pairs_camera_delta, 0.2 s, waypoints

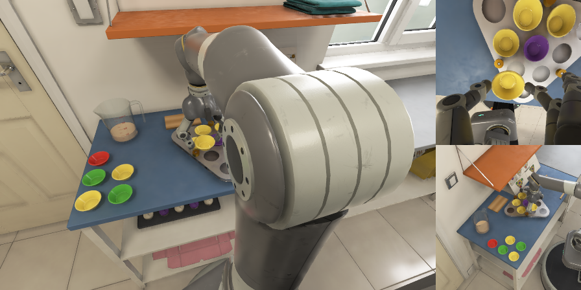R -44 -18 653, 2 72 69, 93 -26 25, 67, tips 0 -47 176, 30 111 168, 0 43 178, -30 111 168. Base. Head -31 42. Camera 1299, 0 -74 -67

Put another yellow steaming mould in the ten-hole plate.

position x=+41 y=-10 z=+23 rotation rx=-0.6 ry=-7.1 rz=-7.1 grip=-15 thumb thumb_x=+0 thumb_y=+3 thumb_z=-1 index index_x=+0 index_y=+0 index_z=+0 middle middle_x=+0 middle_y=-5 middle_z=+0 ring ring_x=+0 ring_y=+0 ring_z=+0 | base forward=+0 left=+0 turn_left=+0.0 | head pan=+0.1 tilt=+0.0
